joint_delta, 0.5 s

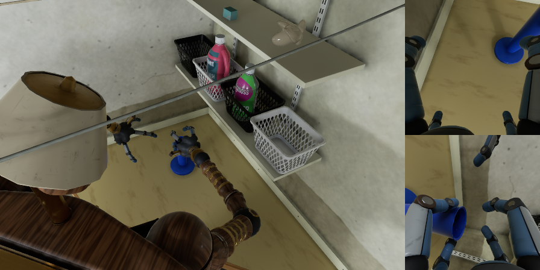R joints 29 52 -86 75 -141 10 -121, 917 87 253, 69 67 -26, 63 -38 68, 80, tips 0 -55 179, 43 0 176, 0 44 176, -56 3 178. L joints 57 61 -86 79 -110 54 -60, 868 339 187, 48 -33 -81, 10 -90 43, 195, tips 0 129 166, 129 0 166, 0 -129 166, -129 0 166. Torso joints 525. Camera -179 -361 1395, 69 20 -69, 30 -95 2

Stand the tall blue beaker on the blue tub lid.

R492501491480510483502485t500505499i499500500m500500500r506497499 L500500500500500500500500t500500500i500500500m500500500r500500500
